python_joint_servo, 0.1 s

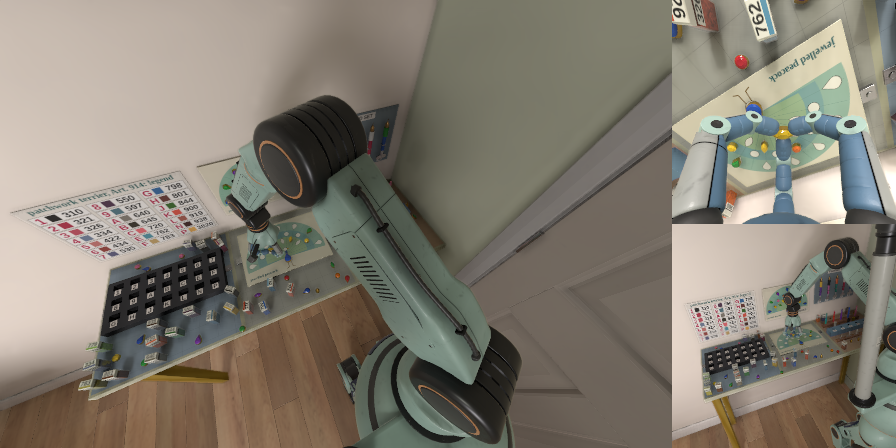R joints -25 40 96 -4 38 -2, 468 223 867, -1 0 -100, 87 49 -1, 13, tips 0 -15 132, 13 7 132, -13 7 132. Torso joints 290. Base. Camera 38 180 1532, 54 -25 -81, -42 -91 0
arm.servo_j([-0.429, 0.699, 1.675, -0.076, 0.665, -0.032])
arm.gripper.move(0.013)
arm.move_thumb(0.000, -0.015, 0.132)
arm.move_index(0.013, 0.007, 0.132)
arm.move_middle(-0.013, 0.007, 0.132)
torso.move(0.290)
base.move(0.000, 0.000, 0.000)

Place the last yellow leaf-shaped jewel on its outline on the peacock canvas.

arm.servo_j([-0.396, 0.758, 1.577, -0.076, 0.697, 0.257])
arm.gripper.move(0.000)
arm.move_thumb(0.000, -0.013, 0.131)
arm.move_index(0.010, 0.006, 0.130)
arm.move_middle(-0.010, 0.005, 0.131)
